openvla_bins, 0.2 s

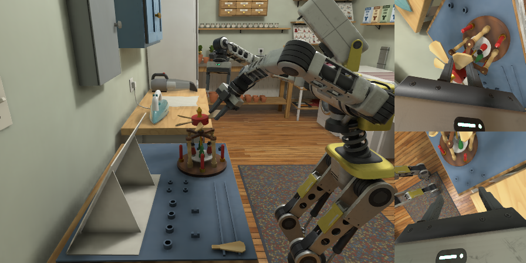R 96 -206 1290, -8 100 2, -97 -8 23, 83. L 72 -73 1126, -60 70 40, 53 72 -45, 30. Base. Camera 562, 0 -94 -35

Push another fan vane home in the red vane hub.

128 128 128 128 128 128 192 128 128 128 128 128 128 96 128 128 128
